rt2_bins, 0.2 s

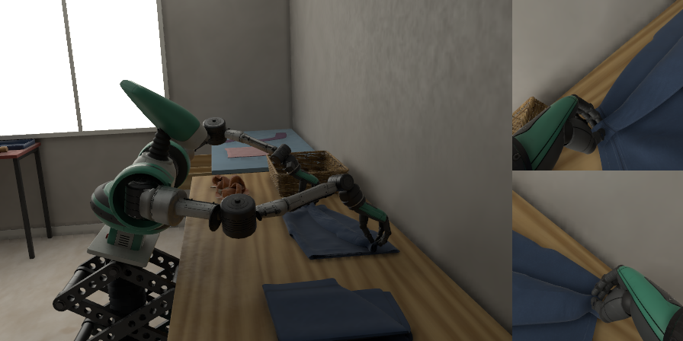R 783 -182 815, 1 -1 -100, 100 6 1, 2, tips 16 44 121, 20 61 125, 4 60 124, -13 60 122, -29 63 110. L 649 226 816, 0 1 -100, -100 -5 0, 8, tips 16 -40 122, 20 -62 125, 4 -63 125, -12 -60 122, -28 -63 110. Base. Camera 390 -1555 1393, 3 97 -24, 100 -4 -4

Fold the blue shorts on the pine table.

0 130 128 128 128 128 128 150 127 119 129 128 132 128 128 132 128 128 131 128 129 130 128 130 128 128 128 128 128 150 128 136 128 128 123 128 128 124 128 128 122 128 128 125 128 128 128 128
